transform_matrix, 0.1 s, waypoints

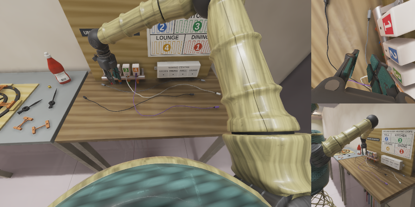R 773 96 122, 4 -6 -100, 67 -73 8, 34. Base. Head -12 49. Camera 126 -17 594, 64 -14 -76, -22 -98 0
matrix: 0.737 0.675 0.045 0.773 0.676 -0.734 -0.062 0.096 -0.009 0.076 -0.997 0.122; gripper: 0.034
base: 0.000 0.000 0.000
head: -0.217 0.861

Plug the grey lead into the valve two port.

matrix: 0.608 0.791 0.062 0.784 0.794 -0.605 -0.063 0.098 -0.012 0.087 -0.996 0.056
head: -0.215 0.860
